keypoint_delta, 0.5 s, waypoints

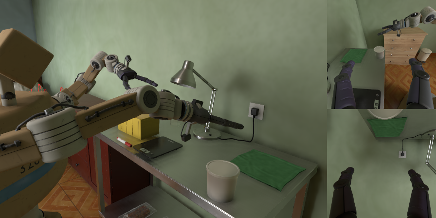R 188 237 709, 81 32 50, -53 0 85, 126, tips 0 -74 146, 0 74 147. L -89 183 983, 67 36 -65, -70 0 -72, 126, tips 0 75 146, 0 -74 147. Camera 535, 0 28 96, 100 -1 0

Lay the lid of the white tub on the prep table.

R499619500501500500500501500t500500500i500500500 L500619500500501501500501501
